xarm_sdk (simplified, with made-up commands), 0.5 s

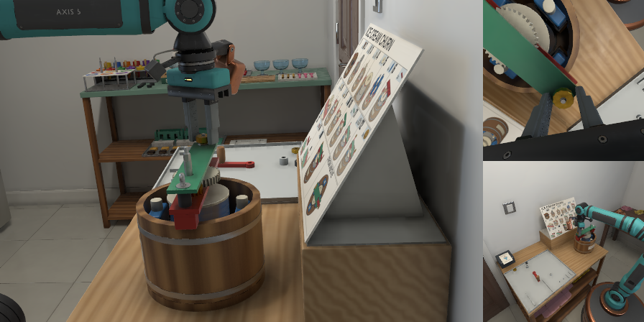R 514 191 1030, 0 0 -100, -96 27 0, 35. Camera 930 -628 1284, -37 87 -32, 93 37 -7
arm.set_servo_cartesian([513.7, 191.3, 1029.6, 180.0, 0.0, -105.7])
arm.set_gripper_position(270)

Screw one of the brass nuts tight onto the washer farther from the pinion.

arm.set_servo_cartesian([513.6, 191.4, 1029.4, 179.9, -0.1, -106.2])
arm.set_gripper_position(0)
